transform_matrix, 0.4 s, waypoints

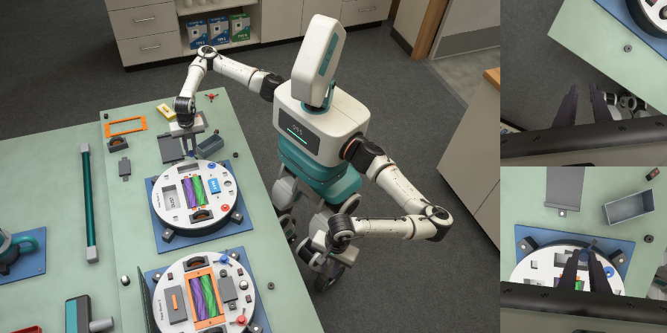R 394 -355 139, 0 -1 -100, -92 39 -1, 19. L 382 399 208, 0 0 -100, 32 -95 0, 25. Base. Camera 948 705 1440, -41 -50 -77, -77 64 -1
right matrix: -0.395 -0.919 0.003 0.394 -0.919 0.395 -0.008 -0.355 0.006 -0.006 -1.000 0.139; gripper: 0.019
left matrix: 0.946 0.324 -0.002 0.382 0.324 -0.946 0.000 0.399 -0.002 0.000 -1.000 0.208; gripper: 0.025
base: 0.000 0.000 0.000

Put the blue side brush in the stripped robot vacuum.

right matrix: -0.406 -0.914 -0.004 0.352 -0.914 0.406 0.000 -0.282 0.001 0.004 -1.000 0.144; gripper: 0.000
left matrix: 0.948 0.317 -0.005 0.382 0.317 -0.948 -0.003 0.399 -0.006 0.001 -1.000 0.208
